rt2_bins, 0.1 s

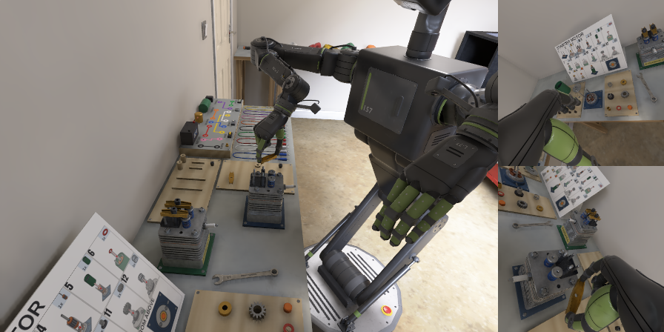R 384 -136 169, 1 1 -100, 98 20 1, 38, tips 15 12 124, 15 84 126, 6 45 63, -10 43 56, -22 42 51. L 405 344 339, 0 0 -100, -100 0 0, 96, tips 15 12 123, 21 -106 124, 4 -106 125, -13 -107 122, -28 -104 102. Base. Camera 780 530 652, -36 -74 -56, -90 43 2

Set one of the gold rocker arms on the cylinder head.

0 136 138 138 129 127 102 196 128 128 128 128 128 128 128 128 128 128 128 128 128 128 128 128 128 128 128 128 128 0 128 128 128 128 128 128 128 128 128 128 128 128 128 128 128 128 128 128
